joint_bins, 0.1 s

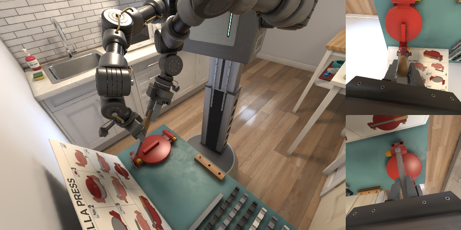R joints 90 -5 -118 50 -74 31 -25, 567 -55 142, -25 4 -97, -15 -99 0, 16. L joints 109 -15 -123 109 -63 -28 -166, 503 -43 215, 58 -9 -81, 31 94 12, 32. Torso joints 884. Base. Camera 796 328 627, -56 -49 -67, -61 79 -7

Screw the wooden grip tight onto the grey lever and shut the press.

128 128 128 128 128 128 128 1 125 130 132 127 124 127 157 73 128 128 128 128
